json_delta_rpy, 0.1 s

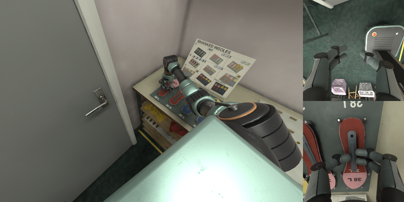R 544 -500 876, 0 0 -100, 99 17 0, 9, tips 0 -14 129, 12 12 131, -12 12 131. L 207 290 774, -3 13 -99, -11 -99 -12, 30, tips 0 24 145, 12 -23 147, -12 -23 147. Base. Head -36 52. Camera 113 -46 1512, 50 -36 -79, -59 -81 0

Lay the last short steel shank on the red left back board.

{"right": {"grip": 0.00}}
